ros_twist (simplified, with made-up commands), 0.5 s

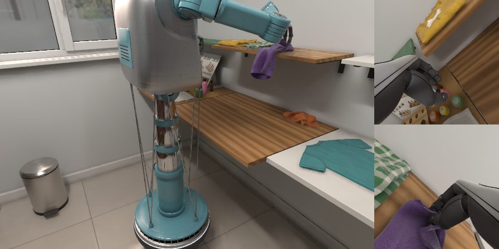R 639 -150 1198, 33 0 -94, 94 0 33, 2, tips 10 30 124, 21 46 124, 3 49 127. L 411 353 1133, 0 0 -100, -100 0 0, 29, tips 15 -25 124, 21 -69 125, 4 -69 125. Base. Camera -446 -1019 1328, 44 80 -41, 87 -50 -2

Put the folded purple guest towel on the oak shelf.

right_twist: {linear: {x: 0.020, y: -0.001, z: -0.001}, angular: {x: 0.00, y: -0.02, z: 0.00}}
right_gripper: {position: 0.000}
right_thumb: {thumb_x: 0.000, thumb_y: 0.000, thumb_z: 0.000}
right_index: {index_x: 0.000, index_y: 0.000, index_z: 0.000}
right_middle: {middle_x: 0.001, middle_y: -0.002, middle_z: -0.001}
left_twist: {linear: {x: 0.000, y: 0.000, z: 0.000}, angular: {x: 0.00, y: 0.00, z: 0.00}}
left_gripper: {position: 0.029}
left_thumb: {thumb_x: 0.000, thumb_y: 0.000, thumb_z: 0.000}
left_index: {index_x: 0.000, index_y: 0.000, index_z: 0.000}
left_middle: {middle_x: 0.000, middle_y: 0.000, middle_z: 0.000}
cmd_vel: {linear: {x: 0.000, y: 0.000}, angular: {z: 0.000}}
